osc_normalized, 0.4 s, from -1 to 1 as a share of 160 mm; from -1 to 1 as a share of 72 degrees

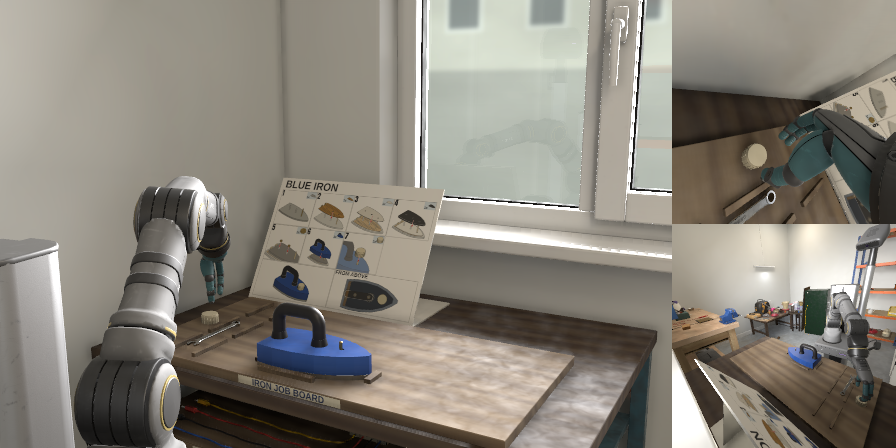R 606 254 77, 0 0 -100, 90 43 0, 46, tips 12 10 104, 17 68 105, 4 69 105. Base. Camera -578 -574 498, 89 42 -19, 42 -91 -1

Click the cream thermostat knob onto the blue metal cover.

[-0.019, 0.058, -0.185, 0.000, 0.000, 0.000, -0.13, 0.000, 0.000, 0.000, 0.000, 0.000, 0.000, 0.000, 0.000, 0.000, 0.000, 0.000, 0.000]
